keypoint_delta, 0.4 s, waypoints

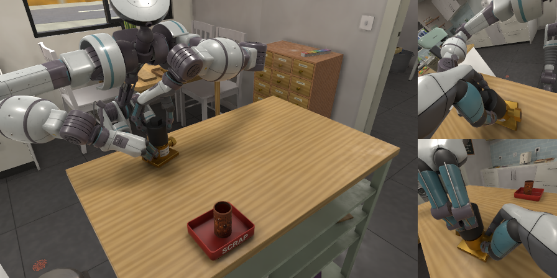R -223 569 844, 31 76 57, 88 1 -48, 6, tips 24 40 152, 23 79 154, 9 55 79. L -194 476 881, 0 100 0, 100 0 -1, 59, tips 21 -17 153, 30 -98 155, 5 -95 155. Camera 1463, -1 52 85, 100 3 0

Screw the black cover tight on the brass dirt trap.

R501500499505500498494500504t502530487i507466485m500500501 L500500499503501501494499500t499500500i500499500m500499500
